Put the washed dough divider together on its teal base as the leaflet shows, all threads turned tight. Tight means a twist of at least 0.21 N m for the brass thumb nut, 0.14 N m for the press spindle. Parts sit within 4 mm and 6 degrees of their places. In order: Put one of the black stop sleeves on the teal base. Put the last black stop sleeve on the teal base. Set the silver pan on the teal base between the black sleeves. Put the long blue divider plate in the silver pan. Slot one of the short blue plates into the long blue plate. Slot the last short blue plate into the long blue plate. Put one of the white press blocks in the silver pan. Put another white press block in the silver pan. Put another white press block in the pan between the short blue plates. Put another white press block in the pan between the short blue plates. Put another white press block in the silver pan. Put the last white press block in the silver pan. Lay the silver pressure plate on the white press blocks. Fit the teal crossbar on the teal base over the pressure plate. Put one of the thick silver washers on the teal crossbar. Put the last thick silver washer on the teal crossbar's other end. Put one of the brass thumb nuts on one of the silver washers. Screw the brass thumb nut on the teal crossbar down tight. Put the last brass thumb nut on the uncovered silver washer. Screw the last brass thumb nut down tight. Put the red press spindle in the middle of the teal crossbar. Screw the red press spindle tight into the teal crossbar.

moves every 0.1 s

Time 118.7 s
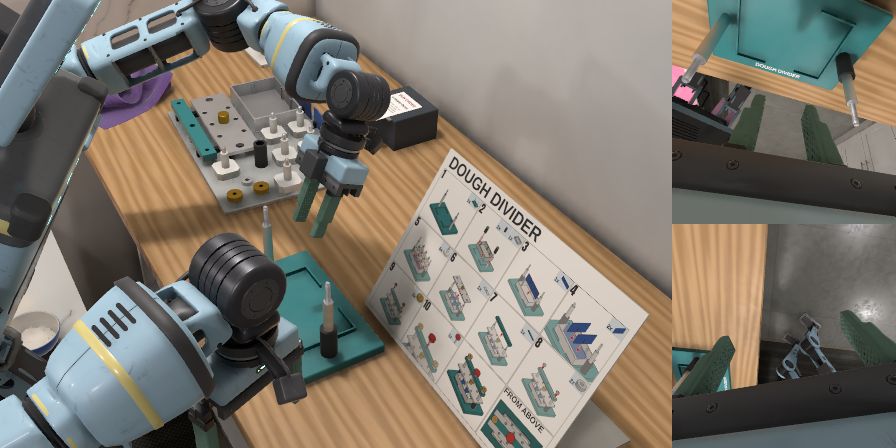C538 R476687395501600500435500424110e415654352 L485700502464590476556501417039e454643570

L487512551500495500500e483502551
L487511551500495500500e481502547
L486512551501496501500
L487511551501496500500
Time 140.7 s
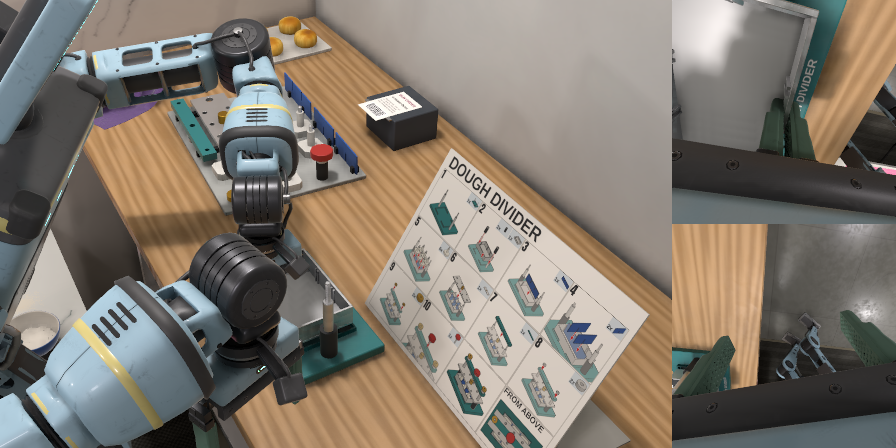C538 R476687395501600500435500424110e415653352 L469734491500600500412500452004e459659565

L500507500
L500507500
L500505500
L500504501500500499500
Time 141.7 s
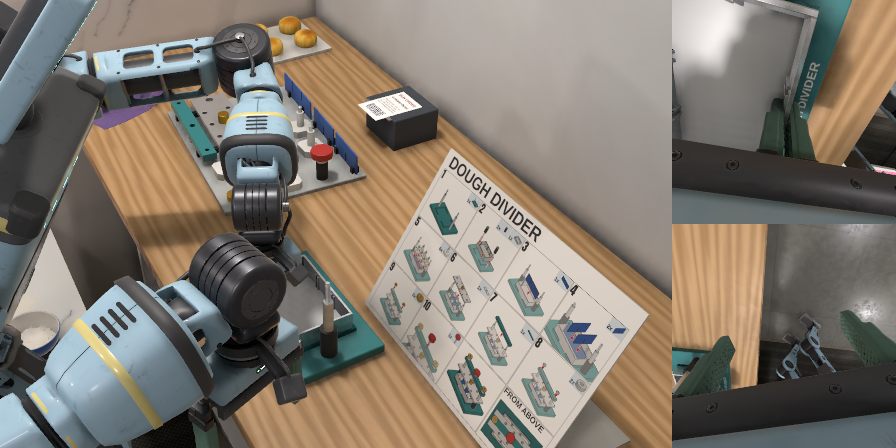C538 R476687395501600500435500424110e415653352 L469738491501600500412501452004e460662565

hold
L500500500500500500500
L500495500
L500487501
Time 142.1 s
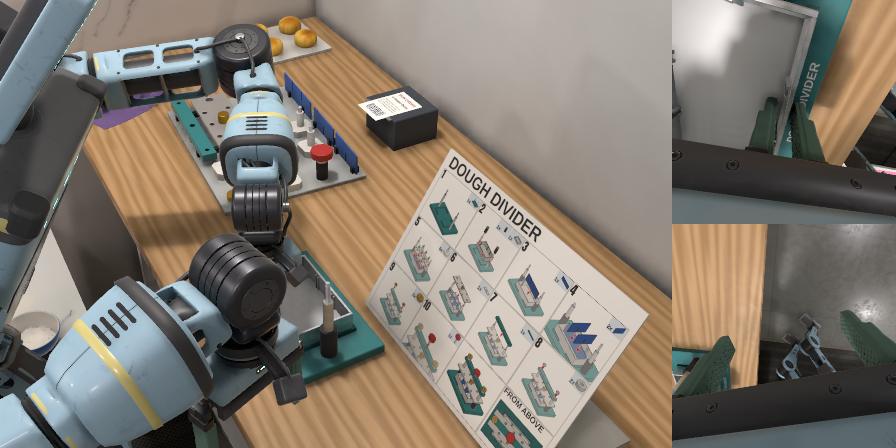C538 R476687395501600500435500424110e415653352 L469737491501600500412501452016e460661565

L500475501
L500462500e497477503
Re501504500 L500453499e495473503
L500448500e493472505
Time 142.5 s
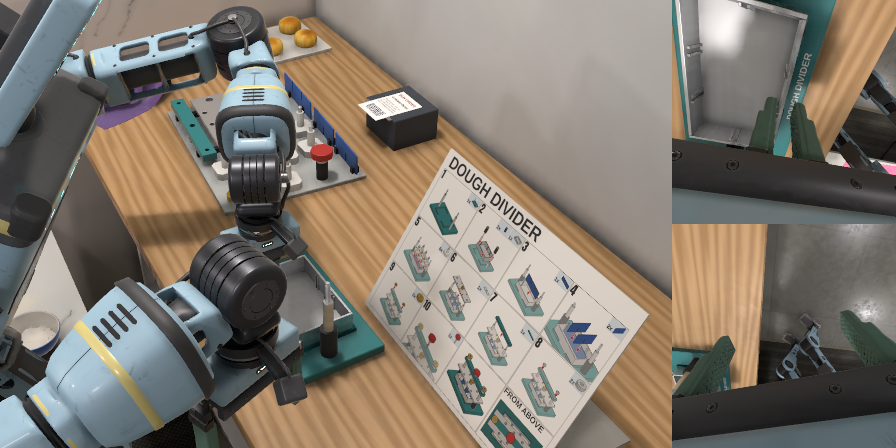C538 R476687395501600500435500424110e415654352 L469725491501600500412501453016e458653566

L501446500e492472504
L500446500e492474502
L500451504e492478504
L501460510e491481509
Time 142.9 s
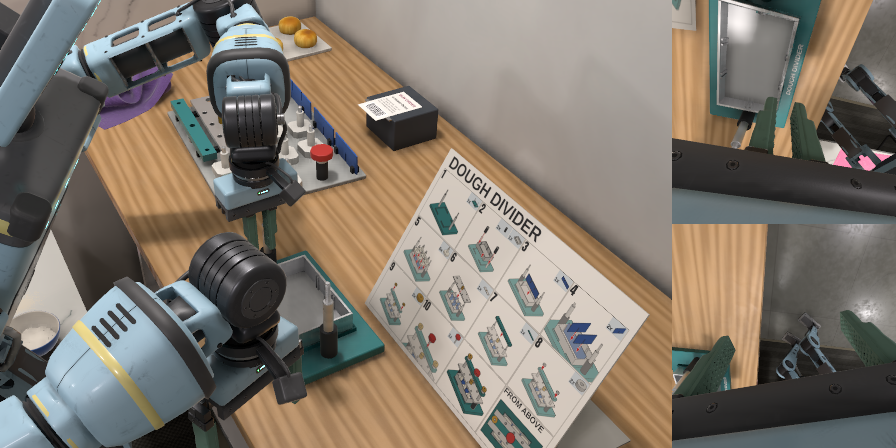C538 R476687395501600500435500424110e415654352 L469700491501600500412501452016e455642568

L501473522
L501489536500501500500
L502502546
L503509551
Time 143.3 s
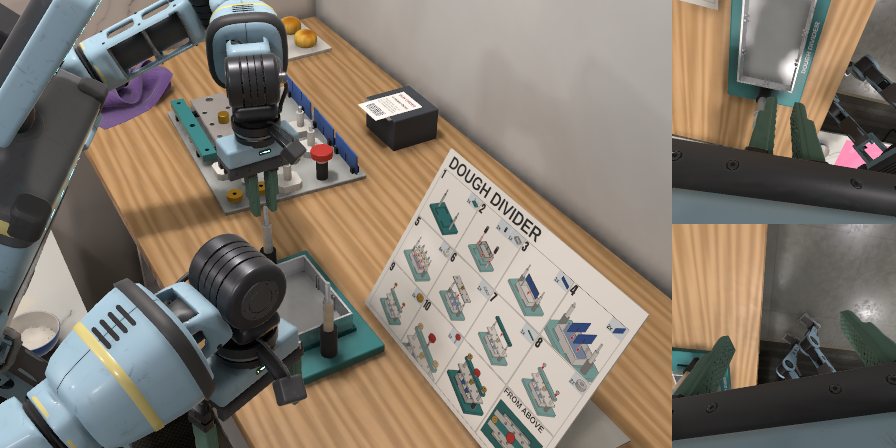C538 R476687395501600500435500424110e415654352 L470693505501600500412501453016e450641581

L502511553e481511546
L502512553e478511544
L502511553501501500500e476511541
L502511553
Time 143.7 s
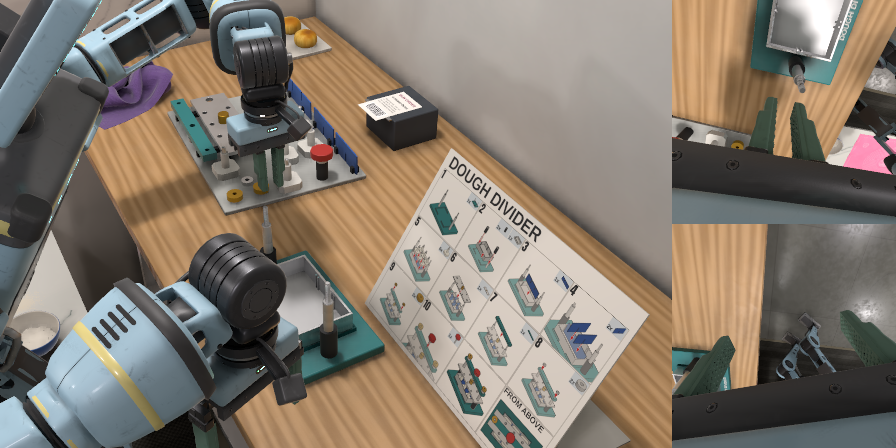C538 R476687395501600500435500424110e415654352 L471698528501600500411501454016e441646600

L502511553
L502512553500501501500
L503511553
L502511553501501500500e468512528
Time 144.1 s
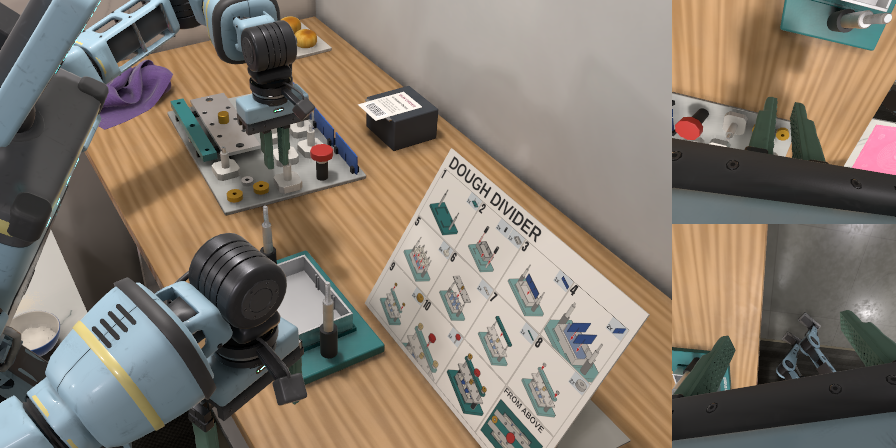C538 R476687395501600500435500424110e415654352 L472703551500600500411500455016e428654615

L502511553
L502510552
L502511553
L503511552500501500500
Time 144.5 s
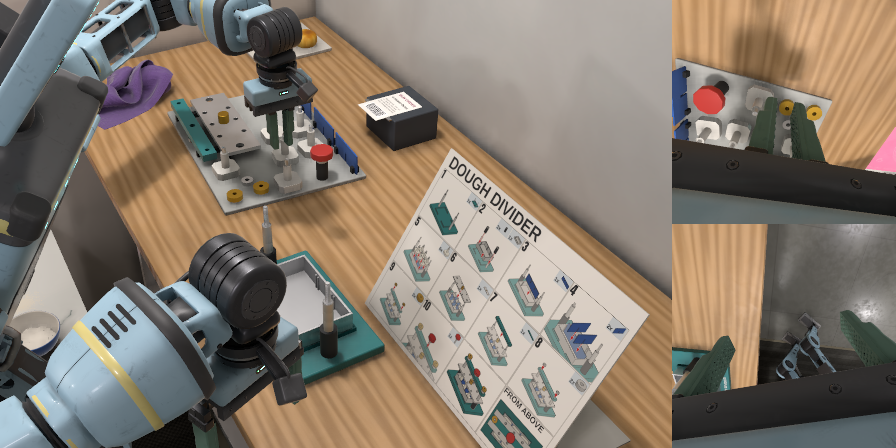C538 R476687395501600500435500424110e415654352 L472707574500600500410500456016e414659625

L503511553
L502510553
L502511553501501500500
L502511553
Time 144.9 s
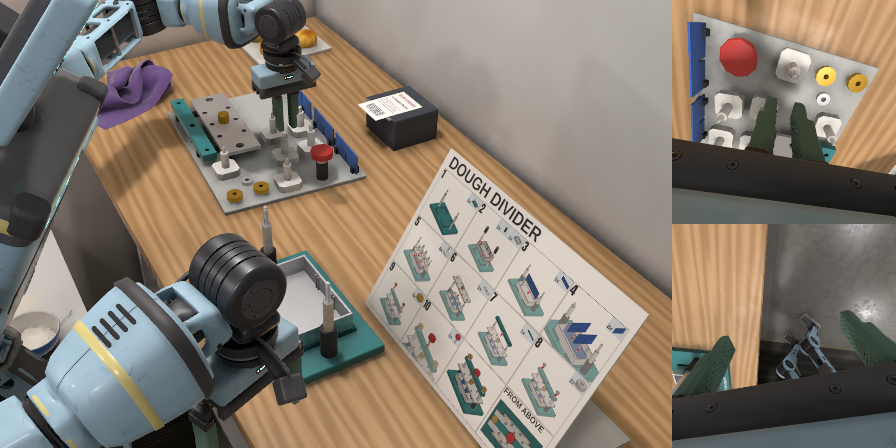C538 R476687395501600500435500424110e415654352 L473712597500600500410500457016e404664630

L502511552
L502511553
L502511553
L503511553501501500500
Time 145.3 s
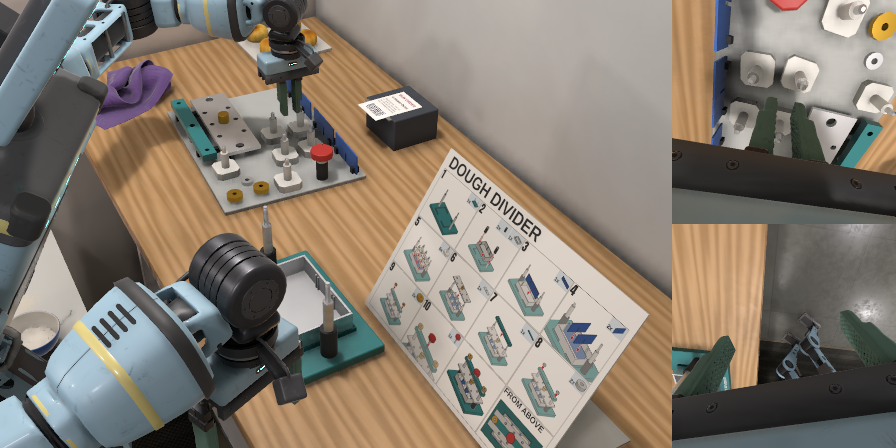C538 R476687395501600500435500424110e415654352 L474717619500600500410500457016e398667631

Re500500501 L503511552e499499500
L503511552e502498499
L503510552e506499498
L502511552500501500500
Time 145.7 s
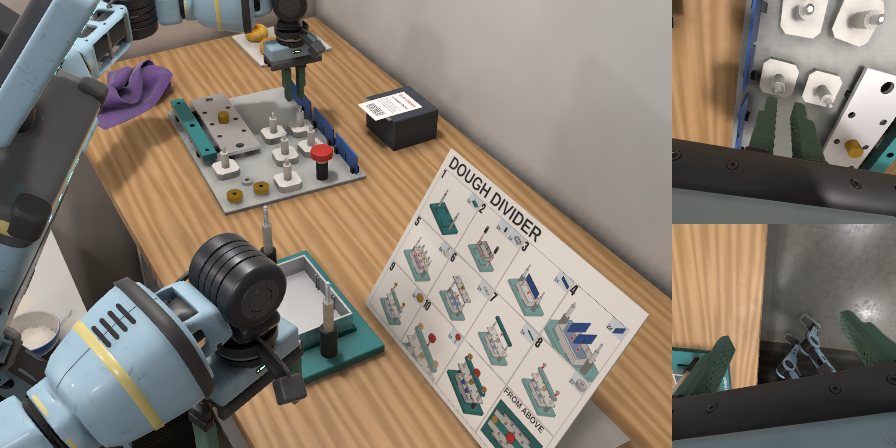C538 R476687395501600500435500424110e415654352 L475722642499600500409499458016e399667631

L503511551
L503511549501501500500
L503508540
L502506529
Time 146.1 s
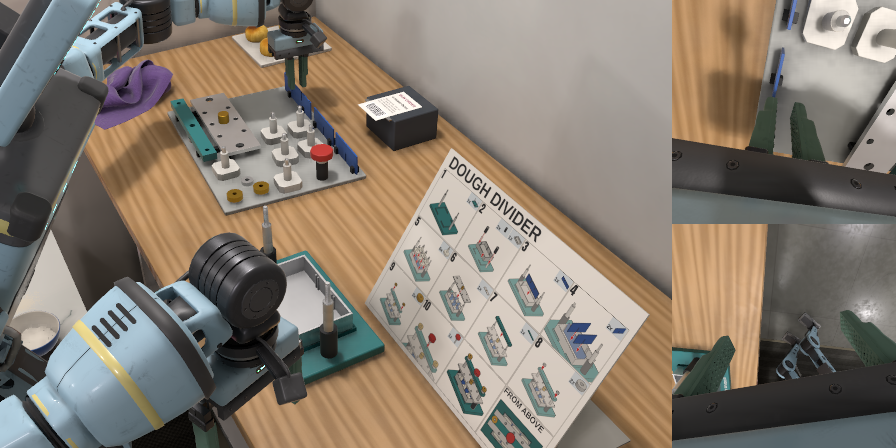C538 R476687395501600500435500424110e415654352 L476726663499600499409499460016e407668628

L502503516
hold
hold
hold
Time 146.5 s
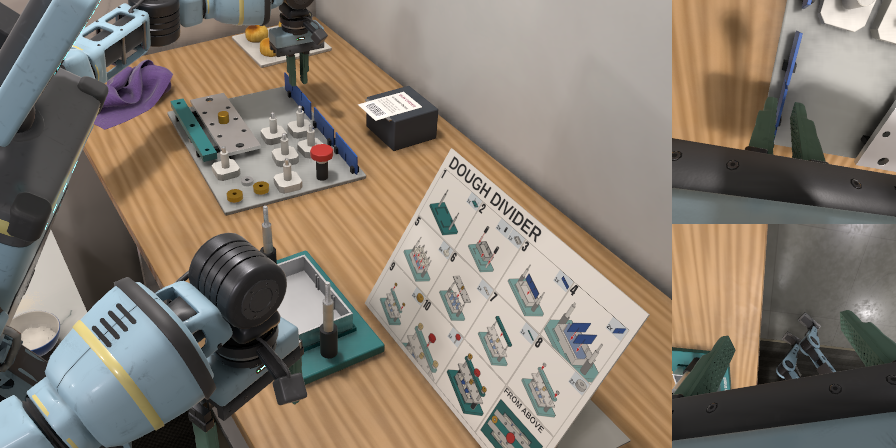C538 R476687395501600500435500424110e415654352 L477727667499600500408499460016e411668627

hold
L500503501
L500507501
L501513500
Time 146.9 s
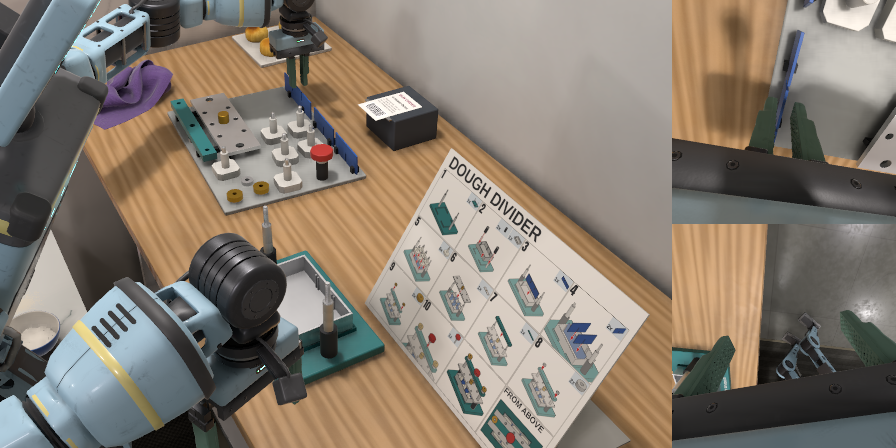C538 R476687395501600500435500424110e415654352 L477729667499600500409499460016e411668627

L501516499
L501516500
L500514500
L500509500
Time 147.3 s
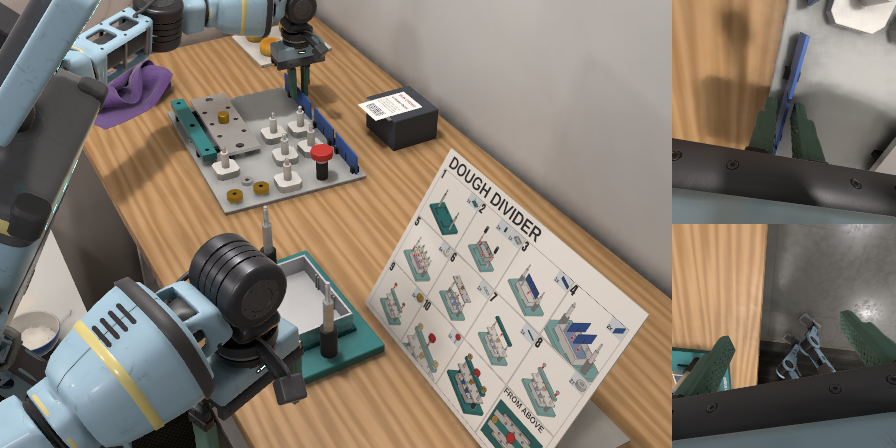C538 R476687395501600500435500424110e415654352 L477736667499600500409499460016e412671627

L500505500
hold
hold
hold
L500500500500500500484
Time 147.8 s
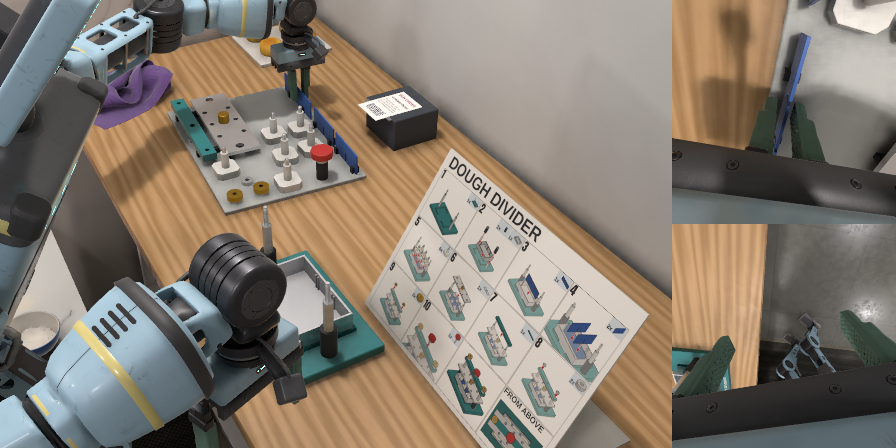C538 R476687395501600500435500424110e415654352 L477736667499600500409499460016e412671627

hold
hold
hold
L500498500
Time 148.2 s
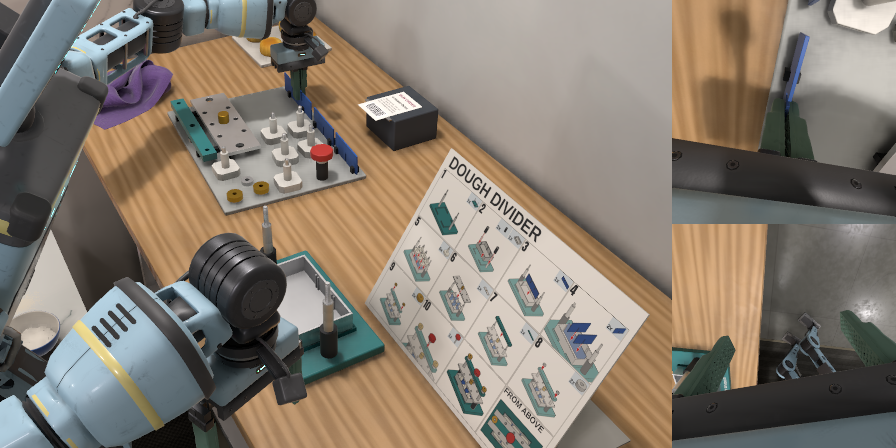C538 R476687395501600500435500424110e415654352 L477736667499600500409499460002e412671627

L500494500
L500485500
L500473500e497487501
L500465495
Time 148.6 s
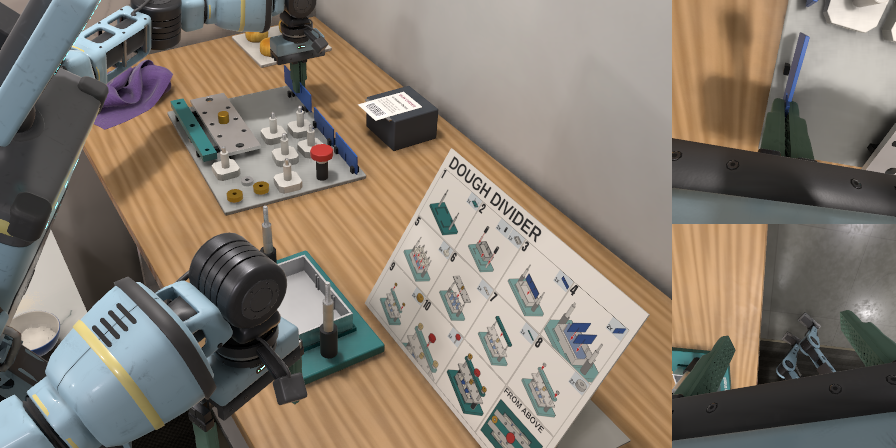C538 R476687395501600500435500424110e415654352 L477730667499600500409499460002e411668627

L501463487
L501470475
L501480462
L501486452500499500500
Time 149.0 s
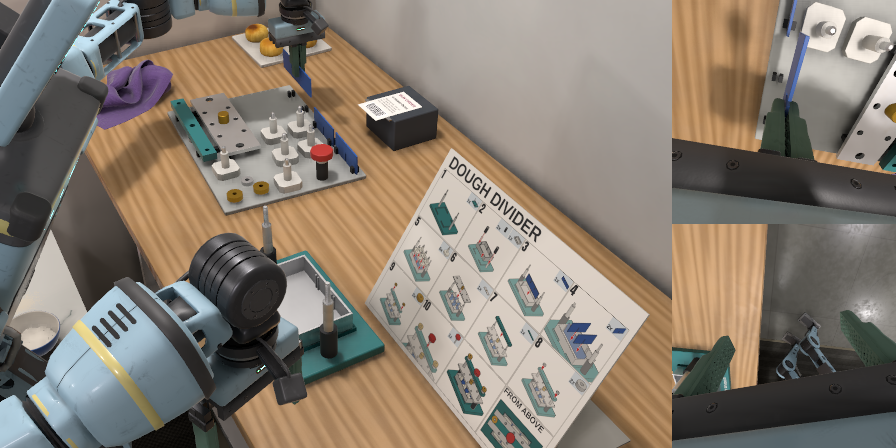C538 R476687395501600500435500424110e415654352 L477717657500600501409500460002e405665629

L502490447
L502491445
L502492445
L502492445499499500500
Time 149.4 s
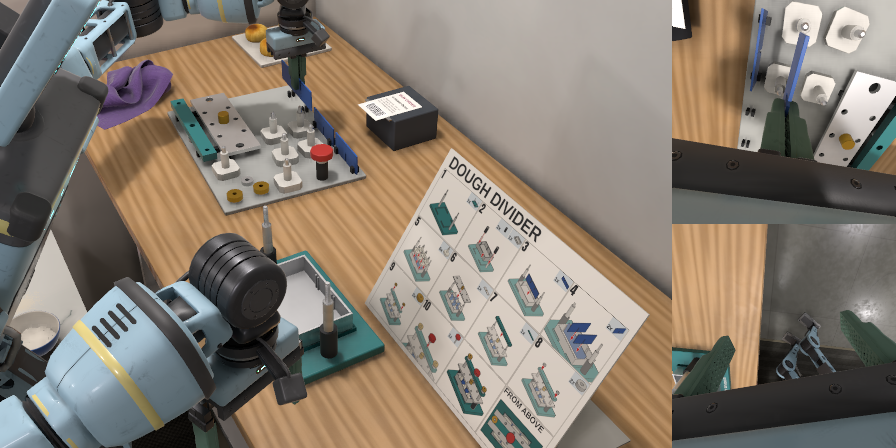C538 R476687395501600500435500424110e415654352 L478713634500600501409500459002e401665630

Re499500500 L502493446e505494498
L502492445499499501500
L502491445
L502492445
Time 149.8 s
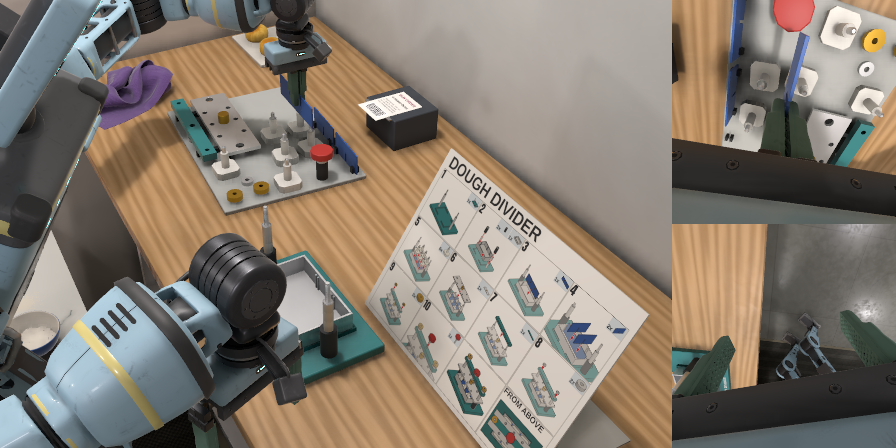C538 R476687395501600500435500424110e415654352 L478709611499600501410500457002e404663629

L502492446499499500500
L502492445e519489491
L502492445
L502491445
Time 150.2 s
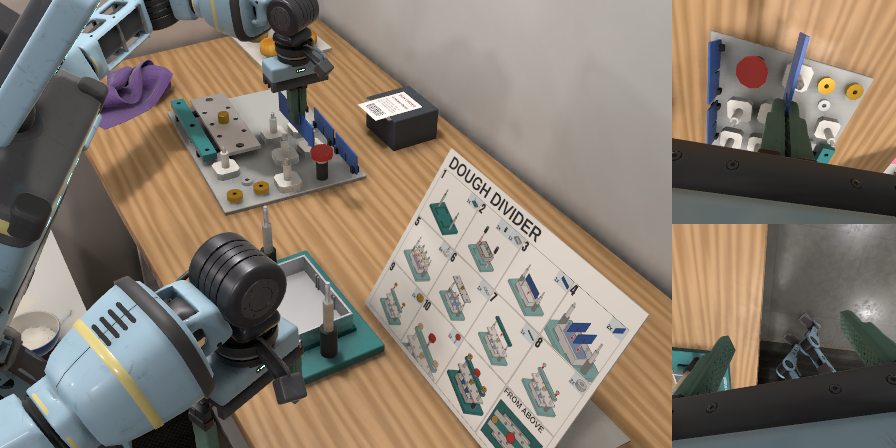C538 R476687395501600500435500424110e415654352 L479705587500600501410500456002e413659625

L502492446
L502492447499499500500
L501492447e528487479
L502491446500499500500e529483475
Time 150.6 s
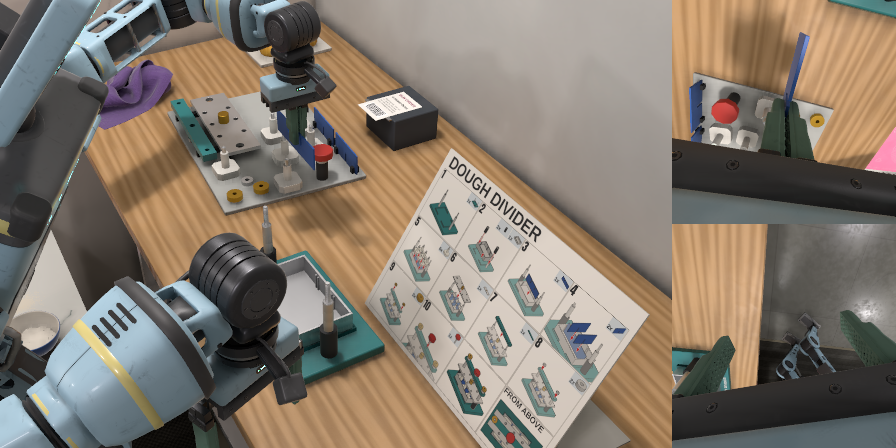C538 R476687395501600500435500424110e415654352 L480702564500600501410500455002e425654618

L502491446e530486472
L502492445e529487470
L502491446499499500500e528487467
L502491446e527487464
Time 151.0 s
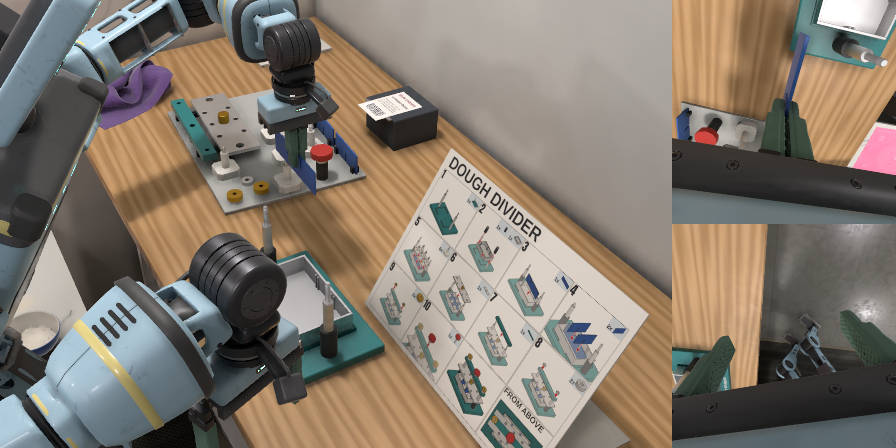C538 R476687395501600500435500424110e415654352 L481698541500600501411500454002e438648604

L502492447e525490463
L501492446e523489460
L501491446500499500500e521489457
L502491446e519491455
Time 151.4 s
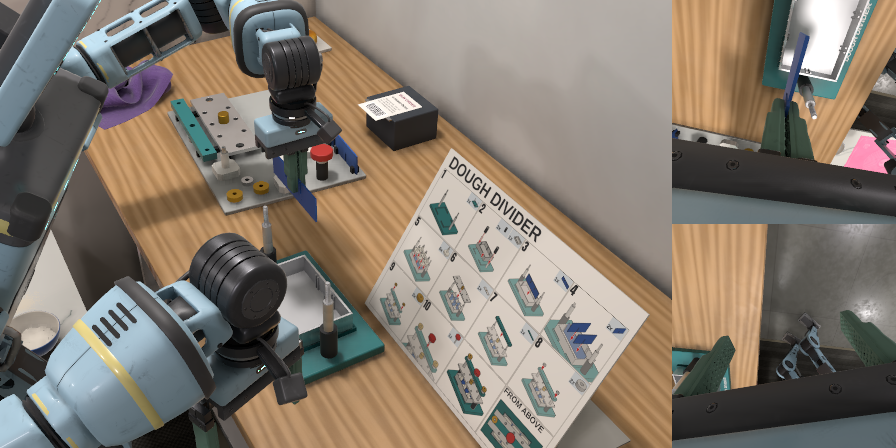C538 R476687395501600500435500424110e415653352 L481695518499600501411500454002e448643587

L502493447e516493455
L502501454e512497462
L501512464e510504470
L501528478499499500500e509512481
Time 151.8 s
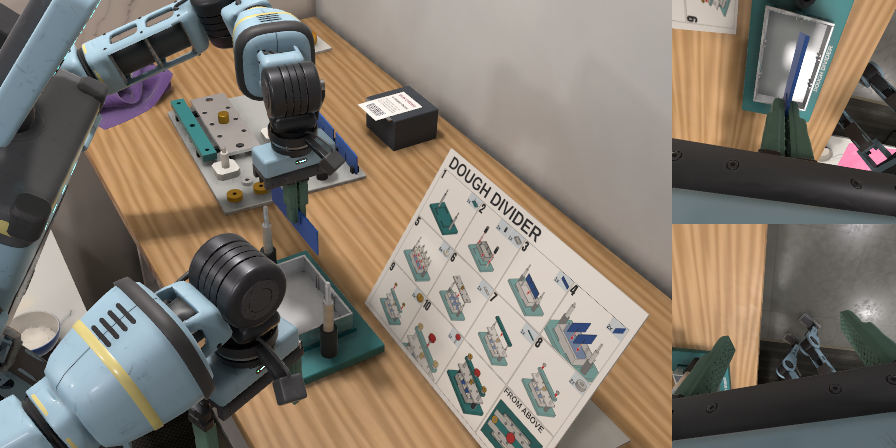C538 R476687394501600500435500424110e415654352 L482695498499600502412500453002e454642569

L501542490e508519493
L500549497e507523500
L500550500e506523501
L500543500
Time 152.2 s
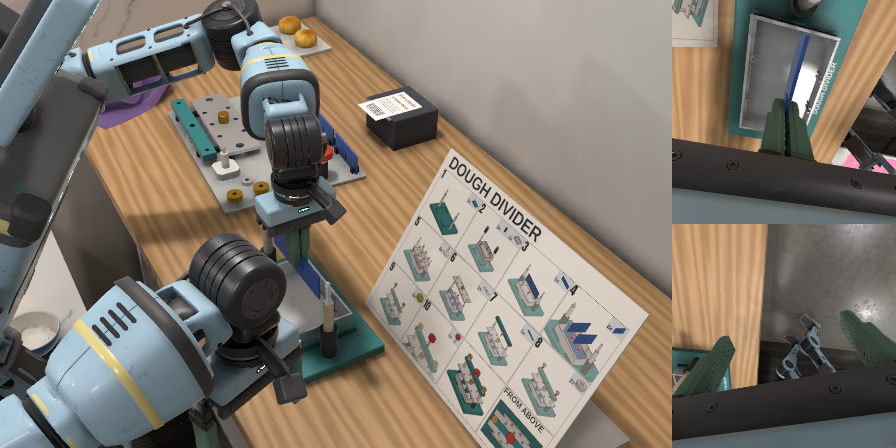C538 R476687395501600500435500424110e415654352 L482715495499600501412500452002e457651567

L500529500
L500516500
L500506500
hold
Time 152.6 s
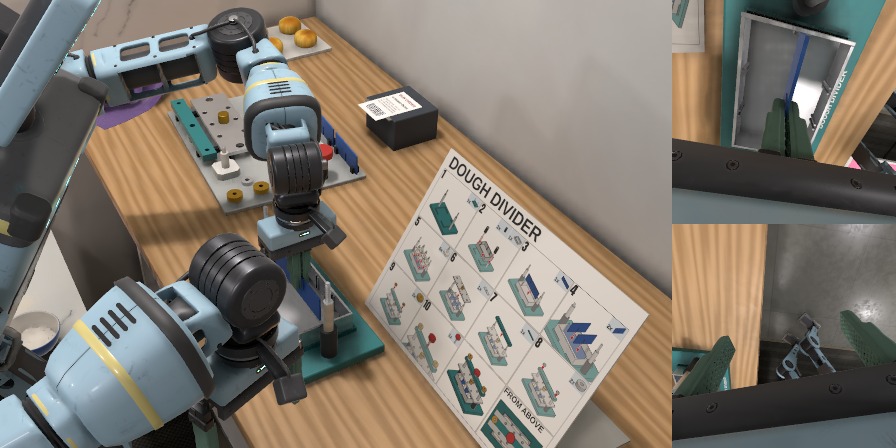C538 R476687395501600500435500424110e415654352 L482724495499600501412500453002e458656567

L500500500
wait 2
L500501501
L500503501
L500505500
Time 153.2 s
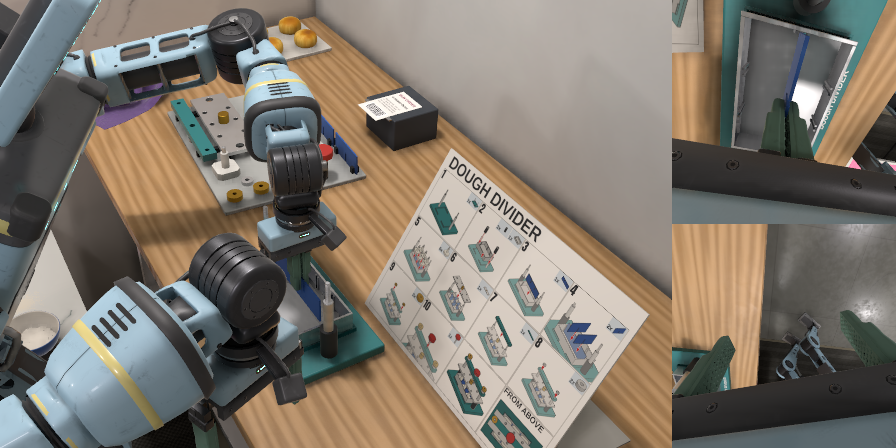C538 R476687395501600500435500424110e415654352 L482725495499600501412500453002e458656567

L500506500
L500506500
L499505500
L499504500
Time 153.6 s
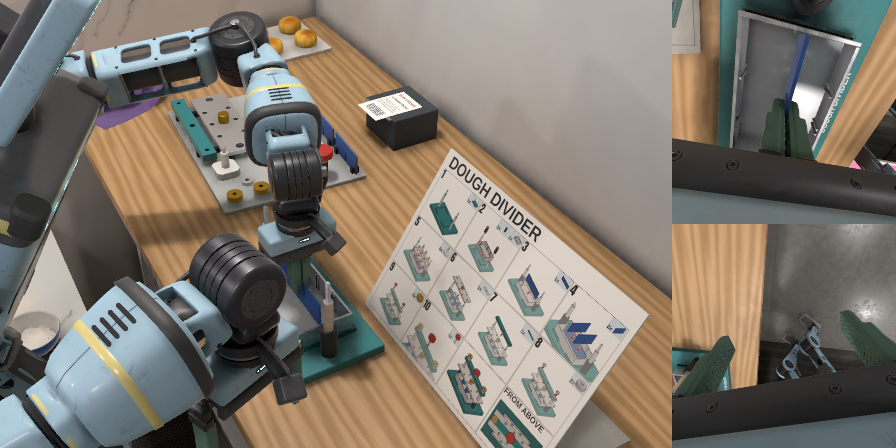C538 R476687395501600500435500424110e415654352 L482727495499600501412500453002e459657567

L500504500
hold
hold
hold
L500503500
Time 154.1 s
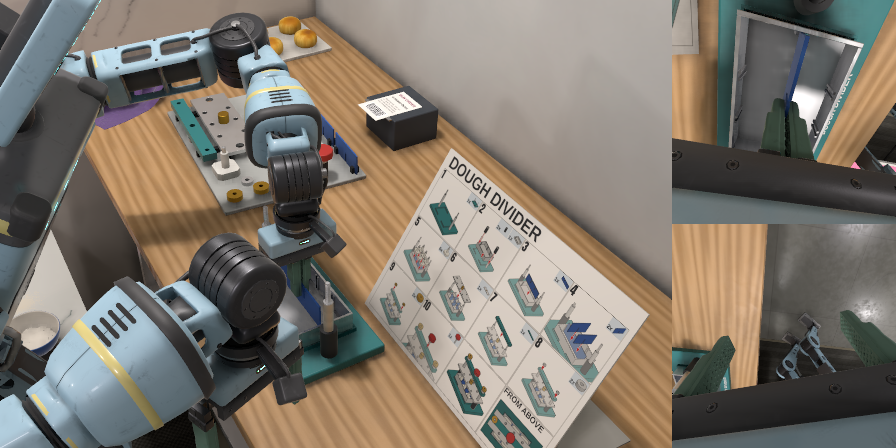C538 R476687395501600500435500424110e415654352 L482727495499600501412500453002e459658567

L500506500
L500510500
L500512500
L500511500
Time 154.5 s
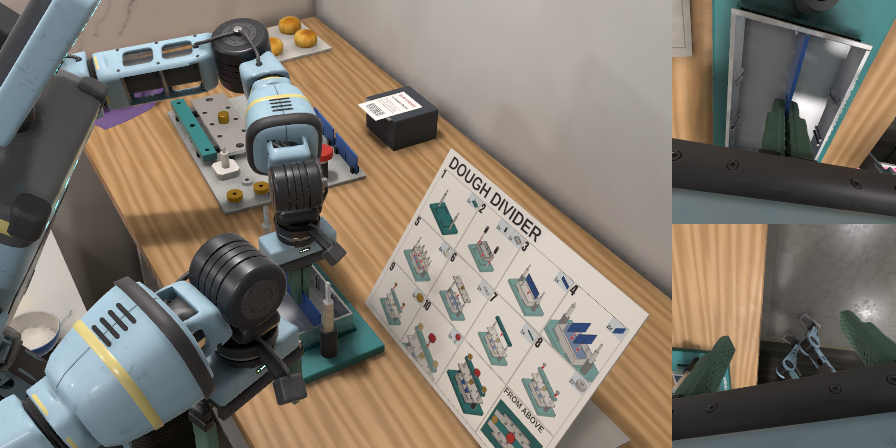C538 R476687395501600500435500424110e415654352 L482732495499600501412500453002e459660567

L500508500
L500505500
hold
hold
L500501500500500500514
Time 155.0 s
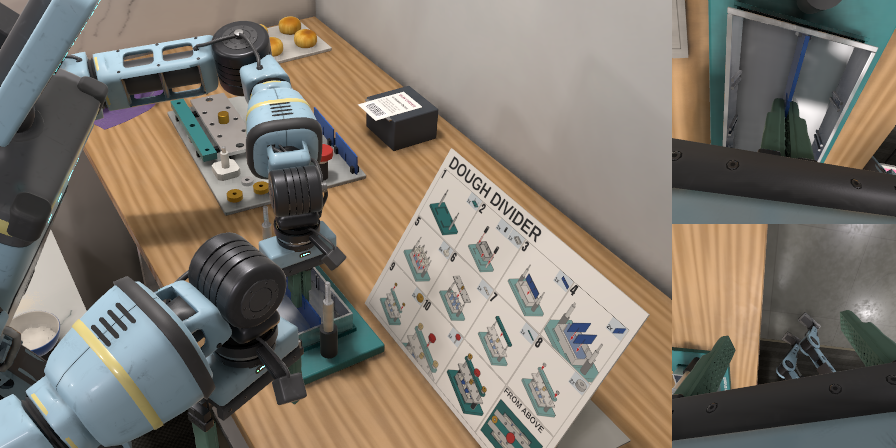C538 R476687395501600500435500424110e415654352 L482733495499600501412500453002e459661567

hold
hold
hold
L500495500
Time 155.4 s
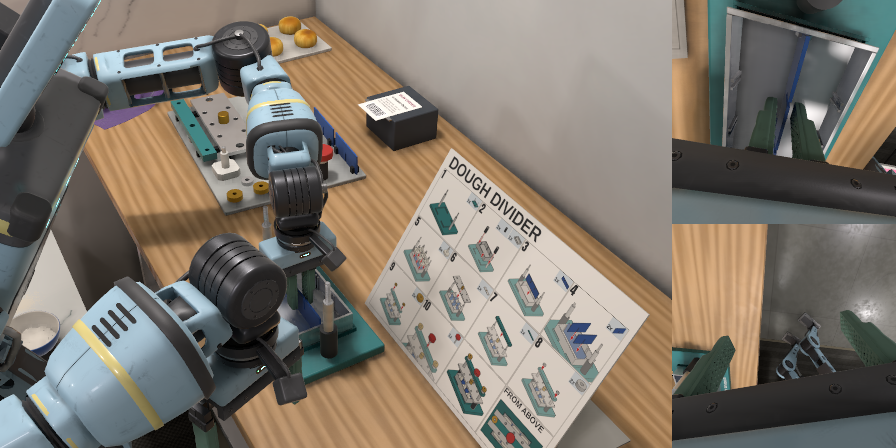C538 R476687395501600500435500424110e415654352 L482734495499600501412500453016e459661567

L500488500
L501476501e498485501
L501465502e496480505
L502463509e494480509
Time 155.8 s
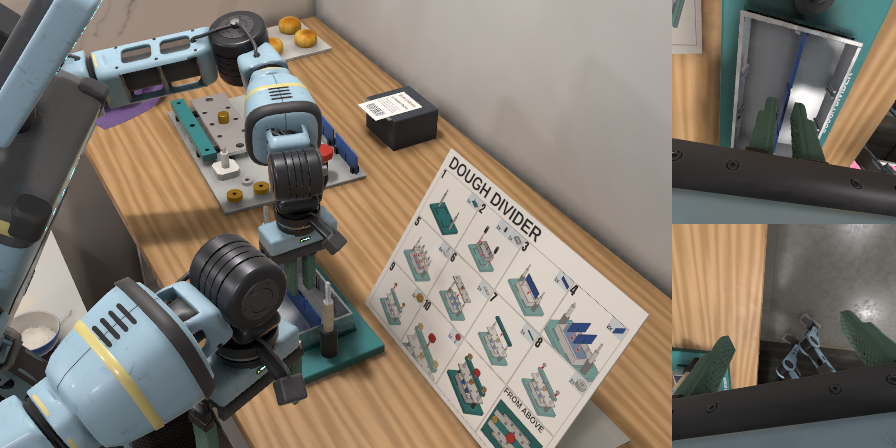C538 R476687395501600500435500424110e415654352 L482724496500600501412500452016e458656568

L504471520500501500500e492484519
L506484533
L509495544500501500500
L511500550500501500500
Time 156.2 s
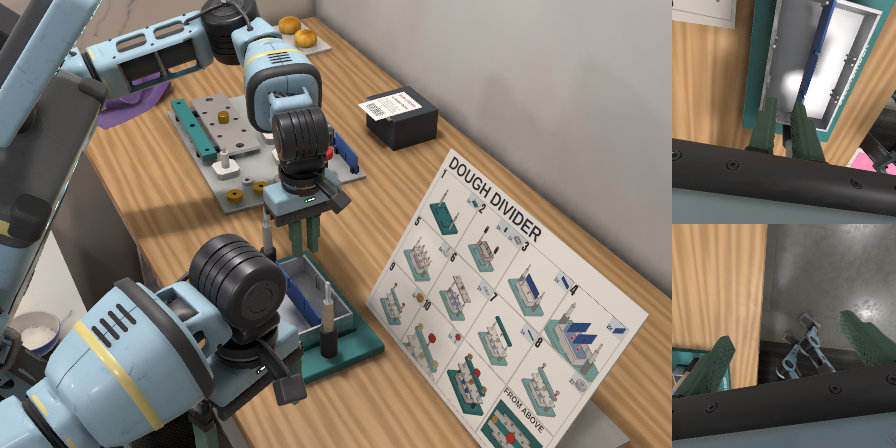C538 R476687395501600500435500424110e415654352 L485716508500600500411500454016e454652579

L511504553e484503538
L511505552500501500500e483503535
L511504552500502500500e482505533
L511505552e482506530
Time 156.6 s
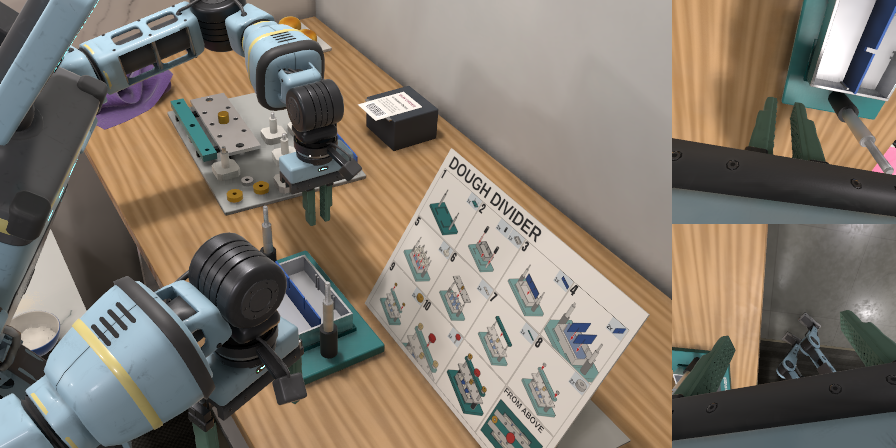C538 R476687395501600500435500424110e415653352 L490718531499600500410500455016e447654595

L512504553501501500500
L512504553
L510505552501501500500
L511504552
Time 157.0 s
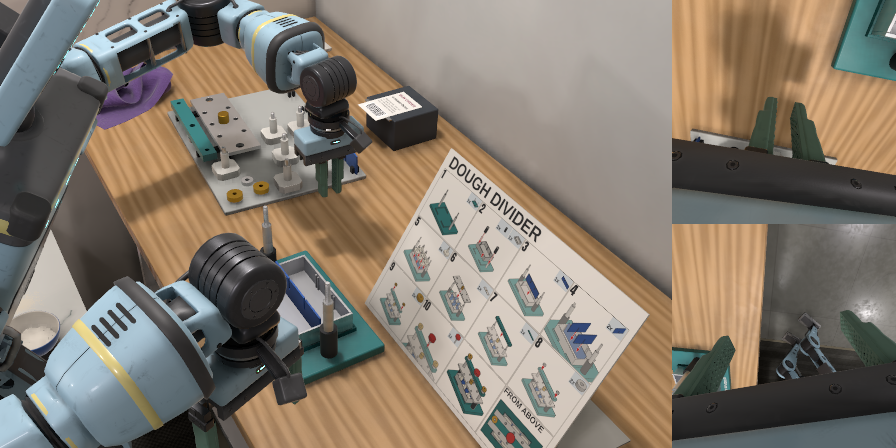C538 R476687395501600500435500424110e415653352 L494719554499600500410500457016e439658606

L511504552500501500500e483505519
L511505552500501500500e485503516
L511504552e486503513
L511504552501501499500e489504511
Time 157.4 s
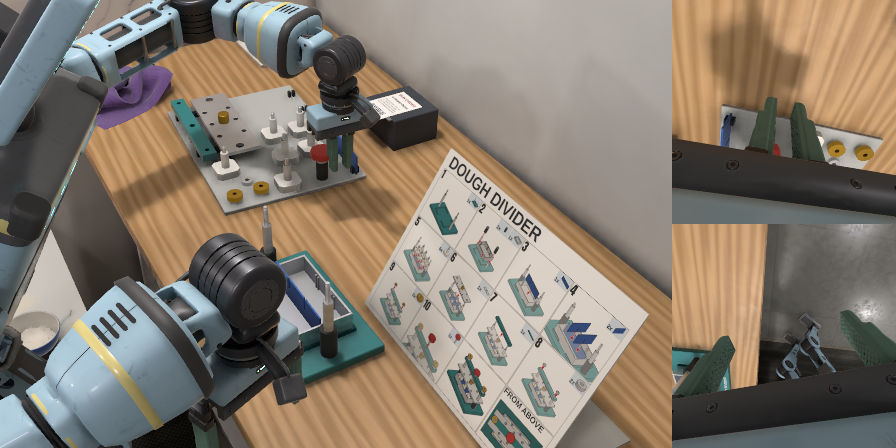C538 R476687395501600500435500424110e415653352 L499721576499600500409499458016e432660613

L511504552e491504508
L511506549500501500500
L510508543500501500500
L507510533
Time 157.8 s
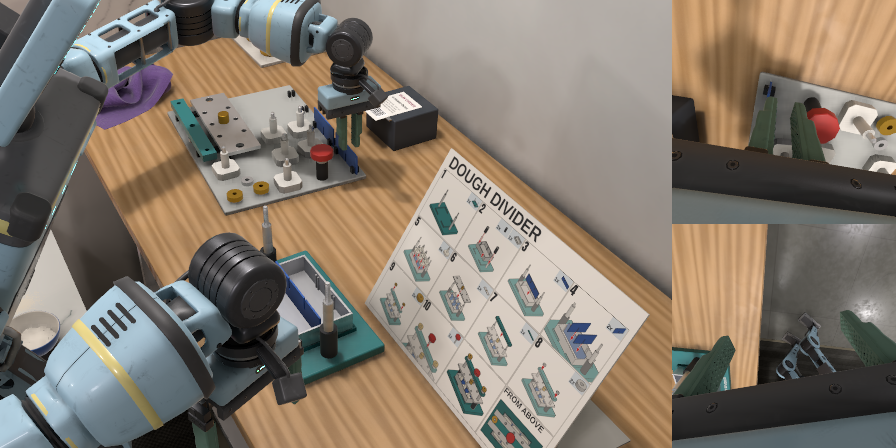C538 R476687395501600500435500424110e415654352 L504724597499600500409499459016e429662616

L504511519
L502508508
hold
L500501501
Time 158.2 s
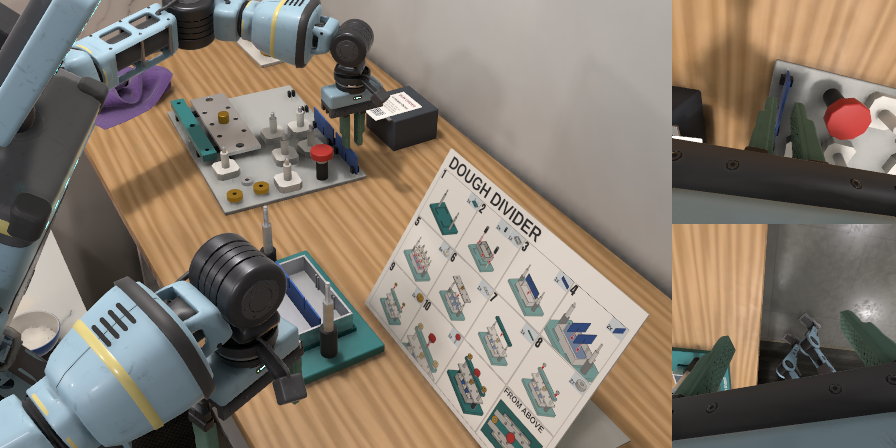C538 R476687395501600500435500424110e415654352 L505727602500600500409500460016e429664616

L500500500
hold
L500501500
L500505500500501500500
L500510500
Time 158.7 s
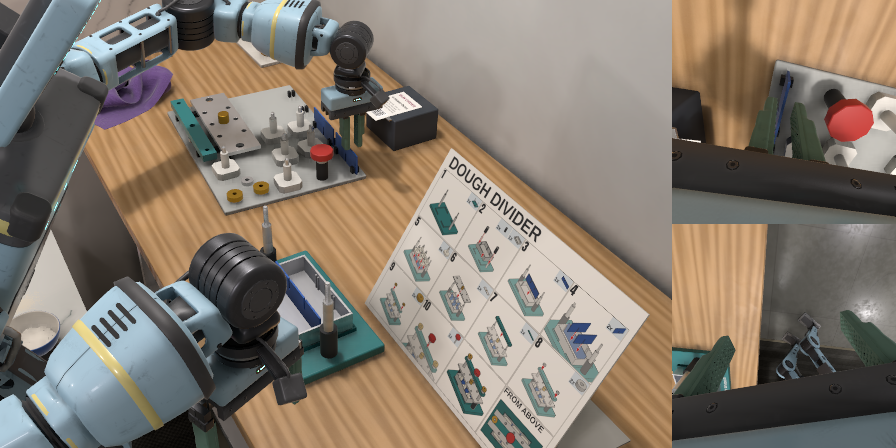C538 R476687395501600500435500424110e415654352 L505728602500600500408500460016e429664616

L500514499
L500516499
L500515500
L500511500
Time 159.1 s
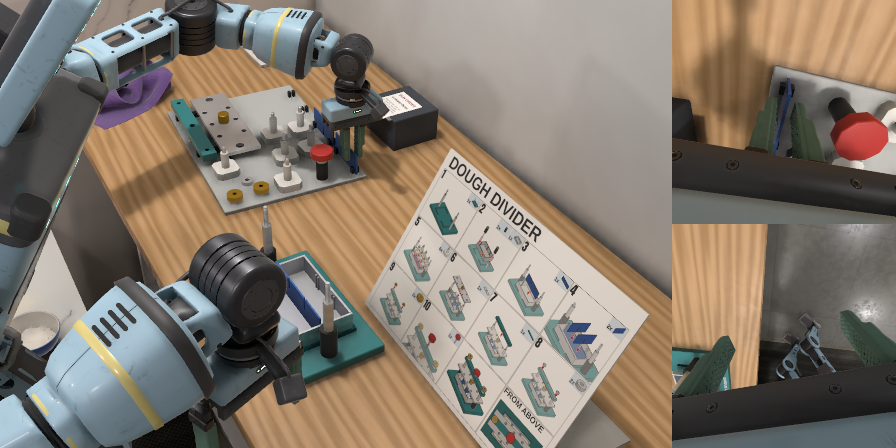C538 R476687395501600500435500424110e415654352 L505735602500600500408500460016e430667616

L500507500
L500504500
Le502497499
hold
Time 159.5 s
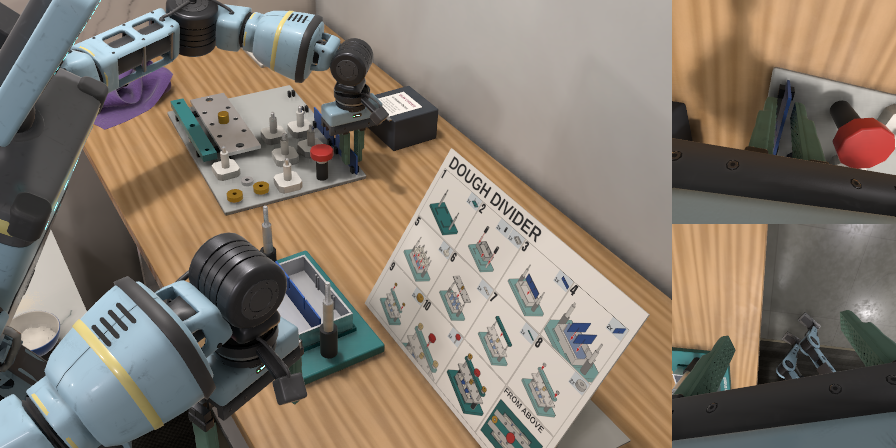C538 R476687395501600500435500424110e415654352 L505736602499600500408500460016e430667615

hold
hold
L500500500500500500484
hold
hold
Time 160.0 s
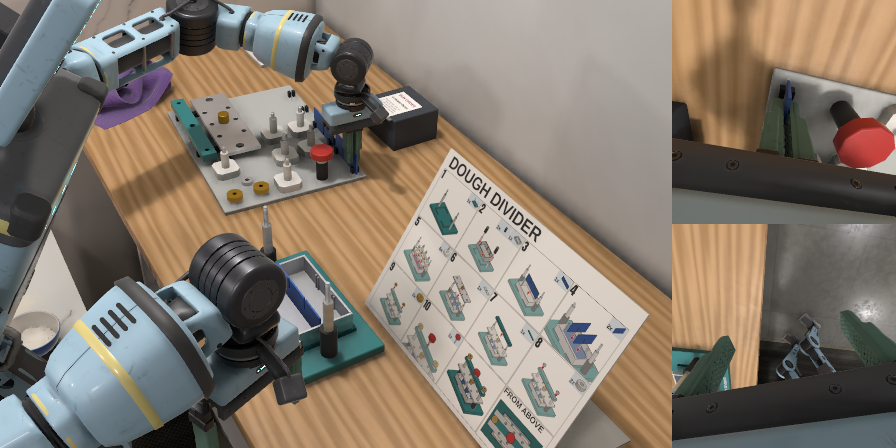C538 R476687395501600500435500424110e415654352 L505736602500600500408500460002e430667615

hold
L500498500
L500494500
L500486500
